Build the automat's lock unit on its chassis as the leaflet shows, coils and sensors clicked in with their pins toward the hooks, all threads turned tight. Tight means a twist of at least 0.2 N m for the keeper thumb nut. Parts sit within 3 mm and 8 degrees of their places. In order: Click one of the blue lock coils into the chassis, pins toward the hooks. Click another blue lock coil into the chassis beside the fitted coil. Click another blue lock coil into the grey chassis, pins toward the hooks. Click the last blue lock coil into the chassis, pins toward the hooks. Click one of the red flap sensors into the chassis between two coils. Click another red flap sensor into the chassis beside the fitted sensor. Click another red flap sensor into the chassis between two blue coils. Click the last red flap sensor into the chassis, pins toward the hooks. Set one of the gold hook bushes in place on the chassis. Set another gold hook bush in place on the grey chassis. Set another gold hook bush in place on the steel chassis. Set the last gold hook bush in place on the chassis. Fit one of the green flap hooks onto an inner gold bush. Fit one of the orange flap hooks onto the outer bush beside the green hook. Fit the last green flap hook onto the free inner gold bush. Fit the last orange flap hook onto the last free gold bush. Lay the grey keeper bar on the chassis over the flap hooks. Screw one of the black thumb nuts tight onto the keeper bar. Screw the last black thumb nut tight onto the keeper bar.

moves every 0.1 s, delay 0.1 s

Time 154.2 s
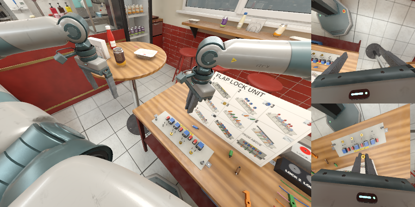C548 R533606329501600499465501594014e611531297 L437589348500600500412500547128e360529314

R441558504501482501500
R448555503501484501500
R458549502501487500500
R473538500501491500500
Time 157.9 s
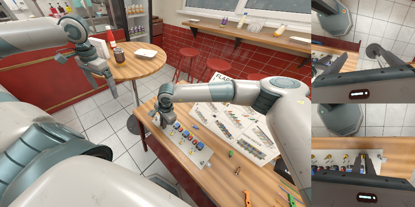C548 R512641330500600500445500583014e592555307 L437589348500600500412500547128e360529314

R500499499500500500509
hold
hold
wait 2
R501490499500500500507
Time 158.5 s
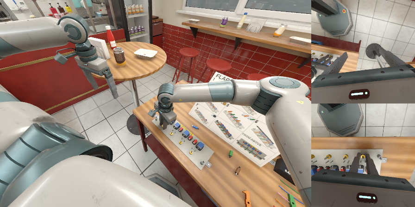C548 R512641330500600500445500583023e592555308 L437589348500600500412500547128e360529314

R503479497
R515468491500498500500
R531464483501497500500
R550472474500495500500e548477478
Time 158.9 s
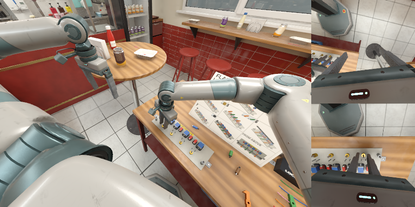C548 R516634328500600500444500583030e596549306 L437589347500600500412500547128e360529314

R564482467500494500500e561482469
R572492462500493500500
R575497461500492500500
R576499460499492499500
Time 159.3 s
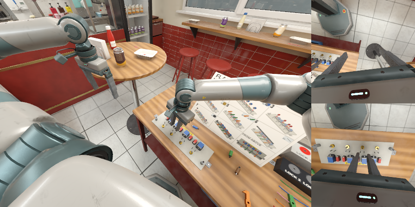C548 R536630318499600501438499578030e617545295 L437589348500600500412500547128e360529314

R576500460499492499500
R576499460499492499500e562496439
R576499459500492500500e562496430
R575499457500492500500e556496426
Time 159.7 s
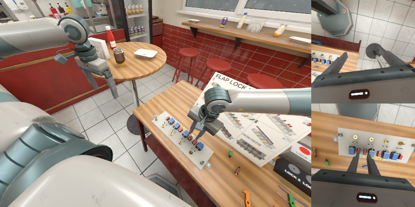C548 R558629308500600501432499573030e638544276 L437589348500600500412500547128e360530314

R574500455499492500500e552498421
R571500452499492499500e547499417
R569500450499493499500e542499412
R567499447500493499500
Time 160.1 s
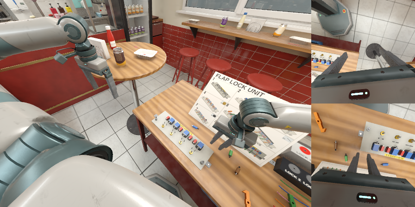C548 R581629295499600500426499567030e655543250 L437588348500600500412500547128e360530314

R565499444500493499500
R564500442500492499500
R563500441499492499500
R563500441499492499500
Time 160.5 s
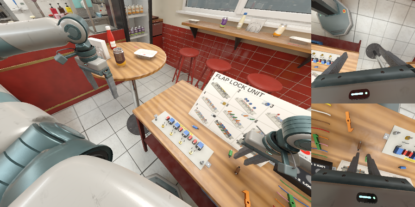C548 R602629278500600501421499561030e664545217 L437589348500600500412500547128e359530314

R563499442499492500500
R563500442500492500500
R561501443500493499500
R555506449500494499500
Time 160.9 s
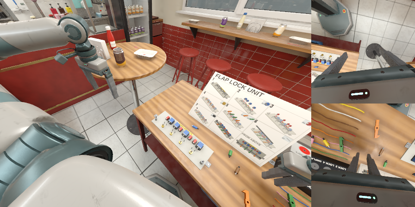C548 R624630258499600501415499553030e661550182 L437589348500600500412500547128e359530314

R545511458499495499500
R530515472499496499500
R516516485
R506513494
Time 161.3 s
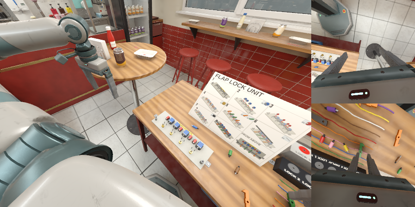C548 R636633248499600500413499549030e656553167 L437589348500600500412500547128e360530315

R501509498
hold
hold
R499500499
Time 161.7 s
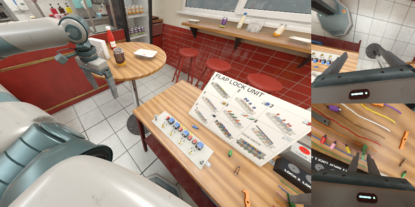C548 R637636247500600500412500548030e656553166 L437589348500600500412500547128e360530315

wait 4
R499499500
hold
hold
hold
